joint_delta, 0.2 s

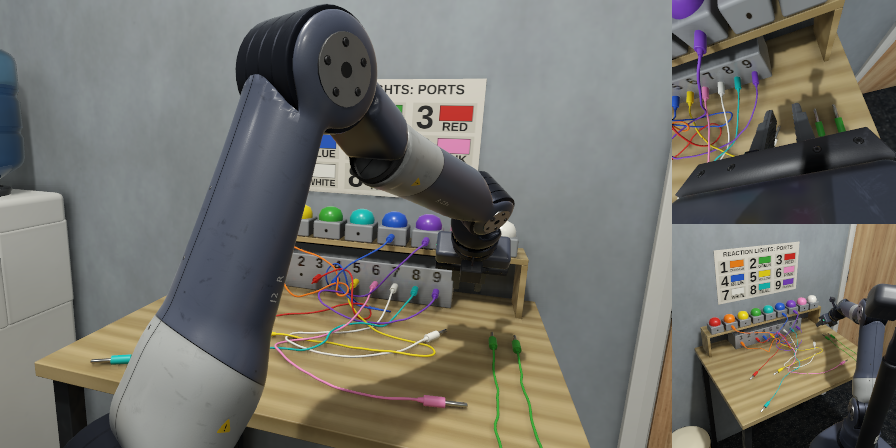R joints 31 30 78 36 39 -54, 612 -235 926, 68 2 -73, 2 -100 0, 26. Torso joints 340. Base. Camera -175 -219 1175, 94 28 -20, 29 -96 3

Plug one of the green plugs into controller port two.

R543531519561485402500 B500500500
